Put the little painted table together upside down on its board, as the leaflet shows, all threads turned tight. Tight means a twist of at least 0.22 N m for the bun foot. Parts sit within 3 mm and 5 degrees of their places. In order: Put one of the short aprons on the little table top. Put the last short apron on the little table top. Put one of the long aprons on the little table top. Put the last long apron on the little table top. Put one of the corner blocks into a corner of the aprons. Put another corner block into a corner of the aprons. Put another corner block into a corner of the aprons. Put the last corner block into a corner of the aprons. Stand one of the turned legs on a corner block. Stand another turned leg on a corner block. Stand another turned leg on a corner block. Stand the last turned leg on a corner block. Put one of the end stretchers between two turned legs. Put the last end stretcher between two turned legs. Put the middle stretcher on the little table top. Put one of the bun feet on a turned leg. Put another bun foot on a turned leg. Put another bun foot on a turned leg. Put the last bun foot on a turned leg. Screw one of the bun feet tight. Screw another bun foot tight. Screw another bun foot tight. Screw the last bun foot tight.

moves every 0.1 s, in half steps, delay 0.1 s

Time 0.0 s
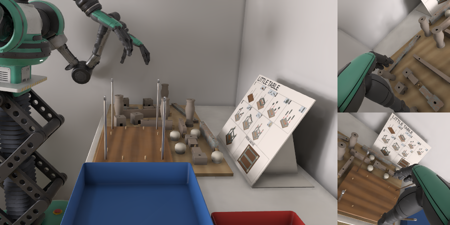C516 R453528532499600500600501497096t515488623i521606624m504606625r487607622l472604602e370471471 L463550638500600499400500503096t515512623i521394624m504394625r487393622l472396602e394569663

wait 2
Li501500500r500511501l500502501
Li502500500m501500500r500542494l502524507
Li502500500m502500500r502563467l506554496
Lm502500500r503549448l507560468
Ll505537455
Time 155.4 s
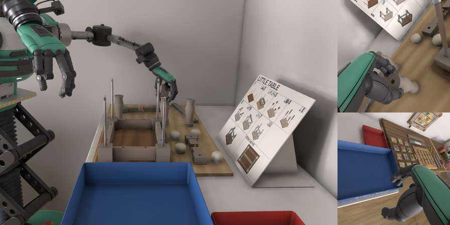C516 R439538426498600500583502444060t515509624i523584626m506584625r490540566l478539560e339517436 L500581591499600500404499529026t516477625i520435625m504437625r490460566l478461560e420522661

L497402499e498468501
Re497494499 L497392497e499464498
L495394494e500468496
L495396485500502500500e507466486
L494400472500504500500e509464481
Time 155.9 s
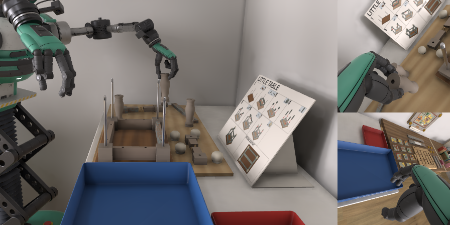C516 R439538426498600500583502444060t515509624i523584626m506584625r490540566l478539560e338517436 L500555589500600500404500529026t516477625i520435625m504437625r490460566l478461560e420514661

L490404459500506500500
L486410447500508500500
L486418436500508500500
L485424430500510500500
L484426426500510500500
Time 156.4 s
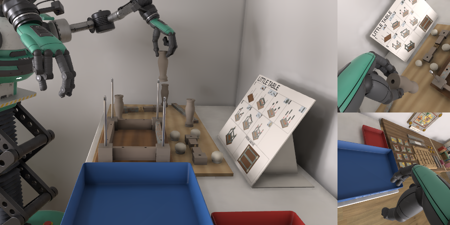C516 R439538426498600500583502444060t515509624i523584626m506584625r490540566l478539560e338516436 L497531576500600500406500535026t516477625i520435625m504437625r490460566l478461560e424506653

L484432426500510500500e515460442
L485458434500508500500
L486490447500506500500
L493520470499504498500
L500534491
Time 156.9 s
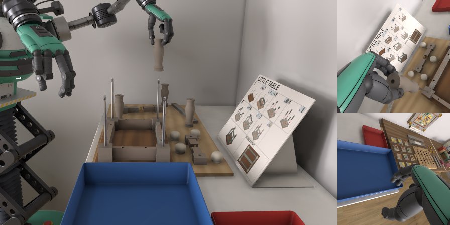C516 R439538426498600500583502444060t515509624i523584626m506584625r490540566l478539560e338517436 L493521559500600501409499542025t516477625i520435625m504437625r490460566l478461560e428498640

L501528502
hold
hold
hold
L506504499503500505500
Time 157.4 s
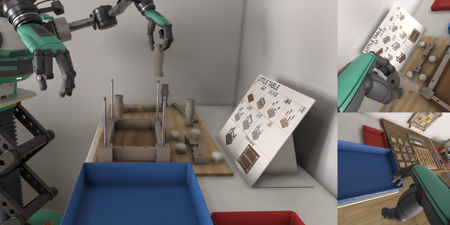C516 R439538426498600500583502444060t515509624i523584626m506584625r490540566l478539560e338517436 L493525559500600500410500543025t516477625i520435625m504437625r490460566l478461560e428500640

L511510499505500511500
L508512498
L502510499
L498510501
L499510503
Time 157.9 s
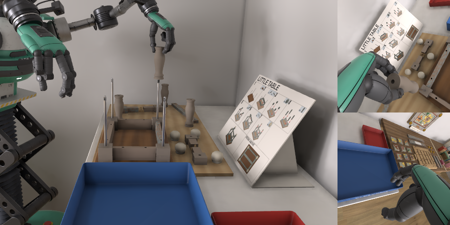C516 R439538426498600500583502444060t515509624i523584626m506584625r490540566l478539560e338517436 L494528559495600503410495543025t516477625i520435625m504437625r490460566l478461560e429501638

L501510502
L500510500
hold
hold
hold
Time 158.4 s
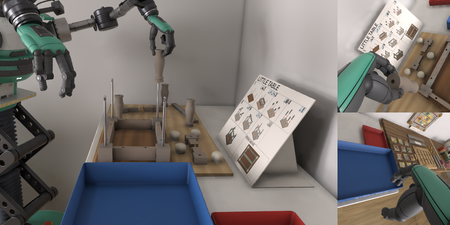C516 R439538426498600500583502444060t515509624i523584626m506584625r490540566l478539560e338517436 L494530559496600503410495543025t516477625i520435625m504437625r490460566l478461560e429502638

L498492501
L500488500
L499484498
L499486498502500499500
hold
hold
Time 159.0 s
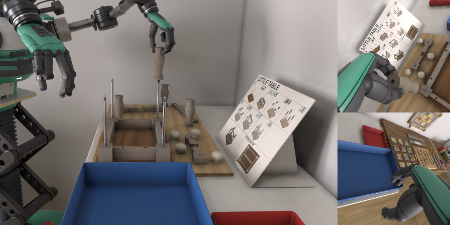C516 R439538426498600500583502444060t515509624i523584626m506584625r490540566l478539560e338517436 L494528559496600503410495542025t516477625i520435625m504437625r490460566l478461560e429501638

hold
hold
L498498501
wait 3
L501500502
hold
L500502500
hold
